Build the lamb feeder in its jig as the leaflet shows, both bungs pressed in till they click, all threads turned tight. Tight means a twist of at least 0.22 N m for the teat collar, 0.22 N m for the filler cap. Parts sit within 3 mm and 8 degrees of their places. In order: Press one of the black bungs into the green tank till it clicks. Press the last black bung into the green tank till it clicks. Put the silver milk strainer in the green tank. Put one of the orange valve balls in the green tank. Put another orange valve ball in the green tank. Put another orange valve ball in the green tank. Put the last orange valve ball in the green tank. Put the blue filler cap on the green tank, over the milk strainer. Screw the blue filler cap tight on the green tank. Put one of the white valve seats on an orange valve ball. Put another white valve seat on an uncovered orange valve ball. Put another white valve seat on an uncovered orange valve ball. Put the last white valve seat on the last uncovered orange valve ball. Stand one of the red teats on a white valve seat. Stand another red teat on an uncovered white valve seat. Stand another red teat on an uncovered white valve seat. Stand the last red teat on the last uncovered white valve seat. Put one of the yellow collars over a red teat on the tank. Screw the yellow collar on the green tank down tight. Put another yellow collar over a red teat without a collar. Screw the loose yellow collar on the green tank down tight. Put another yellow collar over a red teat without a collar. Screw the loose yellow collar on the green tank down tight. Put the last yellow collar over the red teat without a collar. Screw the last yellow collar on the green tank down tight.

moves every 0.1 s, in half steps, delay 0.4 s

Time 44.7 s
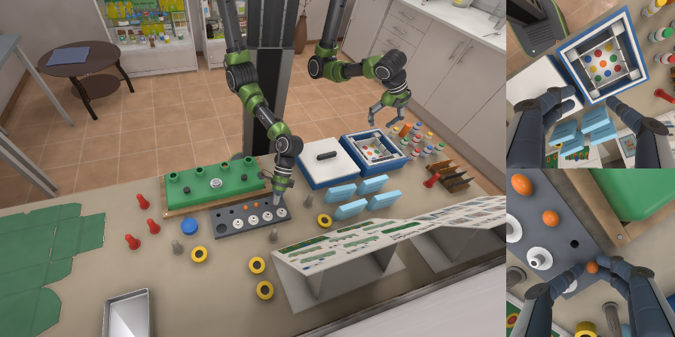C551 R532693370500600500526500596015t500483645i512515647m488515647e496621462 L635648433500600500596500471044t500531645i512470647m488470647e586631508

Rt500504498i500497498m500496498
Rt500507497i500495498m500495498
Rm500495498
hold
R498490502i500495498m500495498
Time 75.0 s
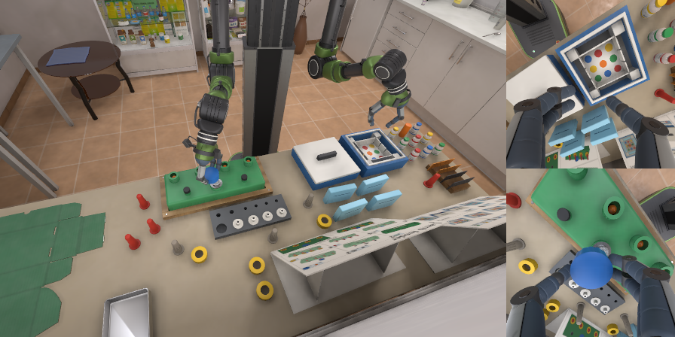C551 R473661377500600499534501594050t500467645i512533646m488534647e477628477 L635648433500600500596500471044t500531645i512470647m488470647e586631508

hold
hold
R498500502
hold
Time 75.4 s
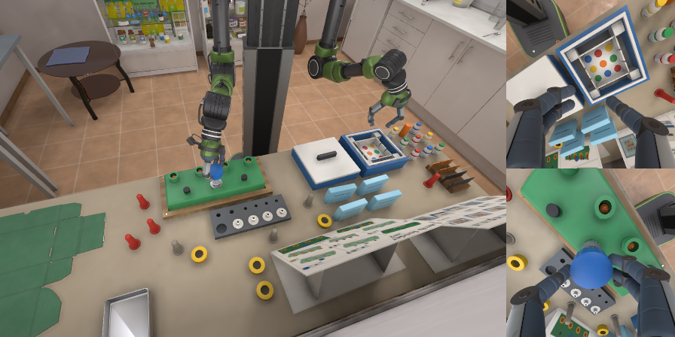C551 R474664380500600500531500595050t500467645i512533646m488534647e477629480 L635648433500600500596500471044t500531645i512470647m488470647e586631508

hold
hold
hold
R498500500
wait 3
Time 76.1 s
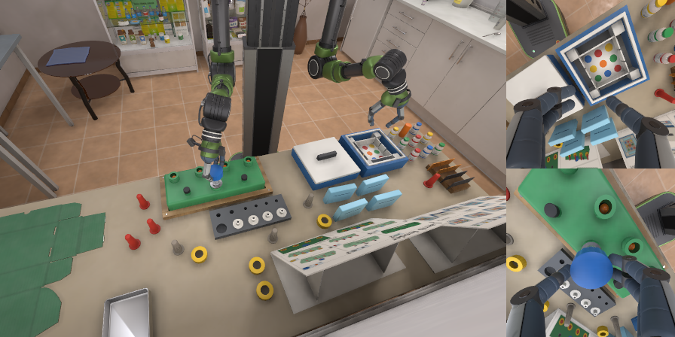C551 R474664379500600500531500595050t500467645i512533646m488534647e477629481 L635648433500600500596500471044t500531645i512470647m488470647e586631508

R498518502
R498538502
R498552502
R498552502
R498546502
R498540502
R500530502
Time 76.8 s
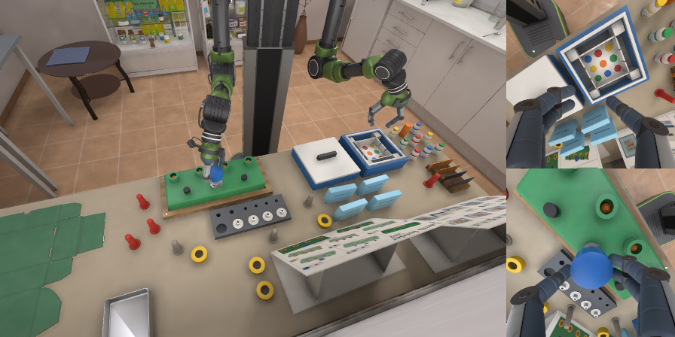C551 R474668379500600500531500595050t500467645i512533646m488534647e477629481 L635648433500600500596500471044t500531645i512470647m488470647e586631508

R500522502
R500512502
hold
hold
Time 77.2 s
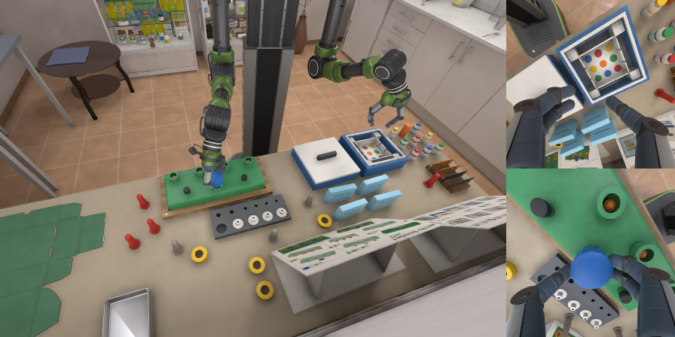C551 R474676379500600500531500595050t500467645i512533646m488534647e476629482 L635648433500600500596500471044t500531645i512470647m488470647e586631508

hold
R498500502500542500500
R498500502500584500500t500512498i500489498m500489498
R498500502500616500500t500511498i500490498
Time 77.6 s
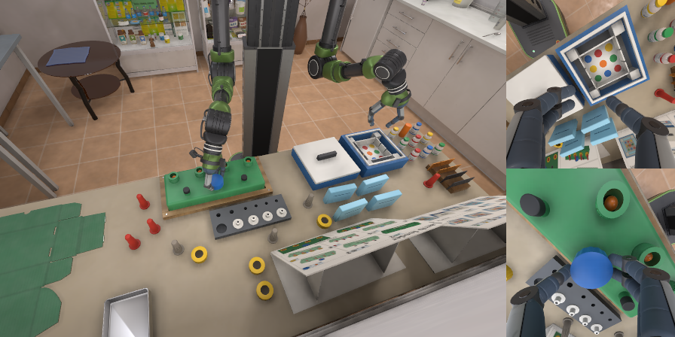C551 R474678379500600500531500595050t500467645i512533647m488534647e476629482 L635648433500600500596500471044t500531645i512470647m488470647e586631508

R498500502500628502500i500491498m500490498
R498500500498630502500t500510498m500491498
R498500500500632502500
R498498502500632502500
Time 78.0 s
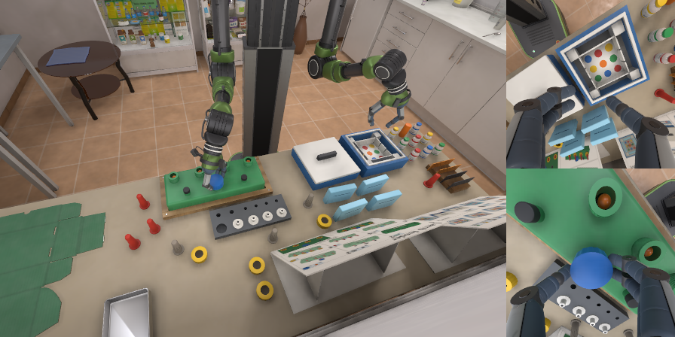C551 R474678380501600501555499583050t500466645i512533647m488534647e477629479 L635648433500600500596500471044t500531645i512470647m488470647e586631508

R498498502500626500500t500508499i500493499m500493499
R498498502500592502500t500503500i500498500m500497500
R498498500500554500500t500499500i500501500m500501500
Rt500498500i500502500m500502500
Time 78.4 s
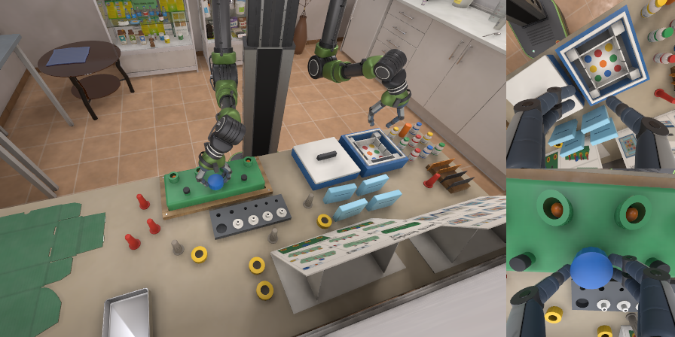C551 R474678380500600500597500525050t500466645i512533646m488534646e480626468 L635648433500600500596500471044t500531645i512470647m488470647e586631508

R498500500502500500500t500497500i500503500m500503500
R500500500500456500500t500497500
R500500500500410500500i500502500m500502500
R500500502500374498500m500501500
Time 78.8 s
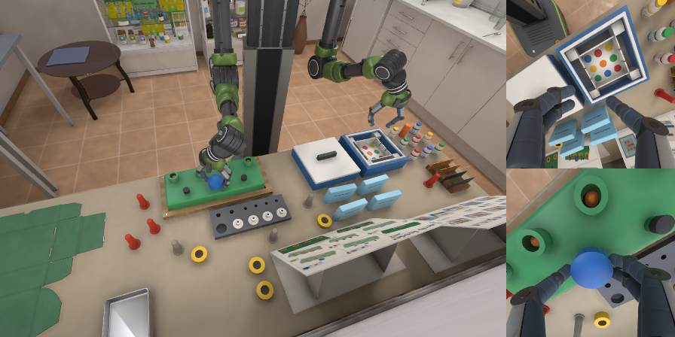C551 R473678380500600500597500475053t500465645i512535646m488535647e480623462 L635648433500600500596500471044t500531645i512470647m488470647e586631508

R498498502500358500500t500499500
R498496502498354500500t500499500
R500496500498354500500
R500498500496354501500t500499500
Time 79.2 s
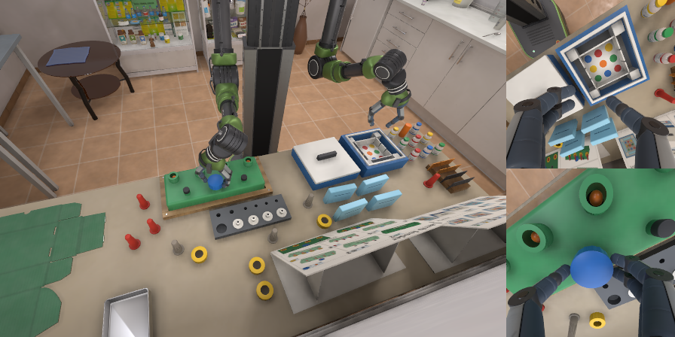C551 R474679379500600500600500503058t500462645i512537646m488538647e480625467 L635648433500600500596500471044t500531645i512470647m488470647e586631508

R500498498496362499500t500504500i500496500m500496500
R500498498496402499500t500505500i500495500m500495500
Rt500505500m500495500
Rt500502500i500499500m500499500
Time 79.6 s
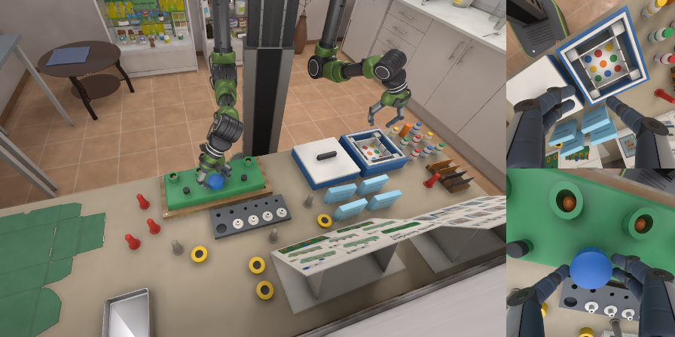C551 R474678380500600502566498575059t500462645i512538646m488538647e477629479 L635648433500600500596500471044t500531645i512470647m488470647e586631508

R500498500498504500500t500507499i500494499m500494499
R498498502498546500500t500514497i500488498m500488498
R498500502500590500500t500517496i500486497m500486497
R498500502500624500500t500515496
